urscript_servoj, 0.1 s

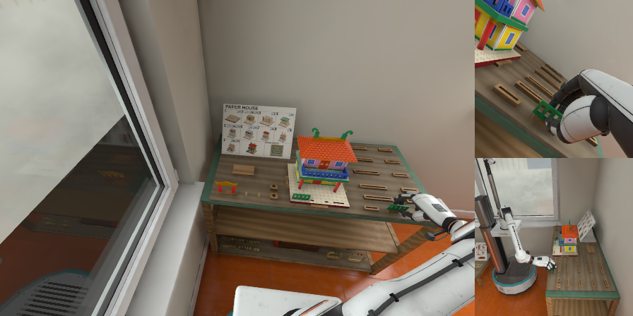R joints 61 66 69 -82 -62 71, 596 -533 792, 38 4 -92, 92 9 38, 18, tips 23 65 174, 30 106 179, 5 102 178, -14 57 94, -30 55 85. Torso joints 545. Base. Camera 23 162 1615, 71 8 -70, 11 -99 0
servoj([1.0662, 1.1449, 1.2096, -1.4279, -1.0876, 1.2409])
rq_move(221)
set_thumb([0.023, 0.065, 0.174])
set_index([0.030, 0.106, 0.179])
set_middle([0.005, 0.102, 0.178])
set_ring([-0.014, 0.057, 0.094])
set_little([-0.030, 0.055, 0.085])
set_torso([0.545])
set_base([0.000, 0.000, 0.0000])

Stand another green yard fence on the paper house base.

rq_move(245)
set_thumb([0.026, 0.079, 0.167])
set_index([0.030, 0.102, 0.179])
set_middle([0.005, 0.097, 0.178])
